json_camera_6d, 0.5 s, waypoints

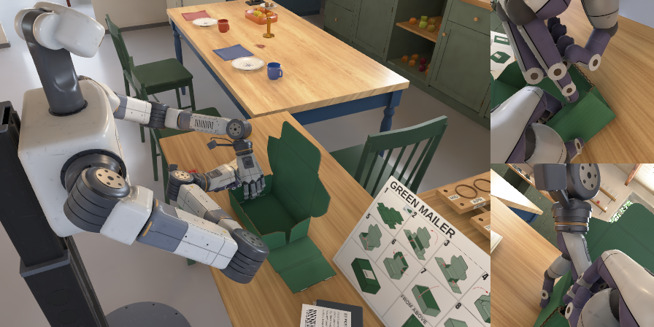R -39 73 1287, 44 48 76, 68 -73 7, 0, tips 21 44 80, 17 51 126, 6 44 75, -10 40 66, -22 39 60. L 4 103 1347, 3 80 60, -31 -56 77, 3, tips 16 -40 122, 22 -58 126, 3 -57 125, -13 -55 121, -27 -58 108. Base. Camera 1700, -2 -80 -60
{"right": {"position": [-0.039, 0.073, 1.287], "rotation": [-0.593, -0.484, 0.644, 0.677, -0.732, 0.073], "gripper": 0.000, "thumb": [0.021, 0.044, 0.080], "index": [0.017, 0.051, 0.126], "middle": [0.006, 0.044, 0.075], "ring": [-0.010, 0.040, 0.066], "little": [-0.022, 0.039, 0.060]}, "left": {"position": [0.004, 0.103, 1.347], "rotation": [-0.950, 0.210, -0.231, -0.311, -0.562, 0.767], "gripper": 0.003, "thumb": [0.016, -0.040, 0.122], "index": [0.022, -0.058, 0.126], "middle": [0.003, -0.057, 0.125], "ring": [-0.013, -0.055, 0.121], "little": [-0.027, -0.058, 0.108]}, "base": [0.000, 0.000, 0.000]}

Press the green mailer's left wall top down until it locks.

{"right": {"position": [-0.035, 0.088, 1.299], "rotation": [-0.592, -0.475, 0.651, 0.689, -0.718, 0.103], "gripper": 0.000, "thumb": [0.021, 0.044, 0.081], "index": [0.019, 0.038, 0.121], "middle": [0.006, 0.043, 0.075], "ring": [-0.010, 0.040, 0.067], "little": [-0.022, 0.039, 0.060]}, "left": {"position": [0.005, 0.105, 1.348], "rotation": [-0.952, 0.198, -0.232, -0.305, -0.564, 0.768], "gripper": 0.000, "thumb": [0.011, -0.049, 0.119], "index": [0.021, -0.046, 0.121], "middle": [0.004, -0.052, 0.124], "ring": [-0.013, -0.054, 0.121], "little": [-0.027, -0.059, 0.109]}, "base": [0.000, 0.000, 0.000]}
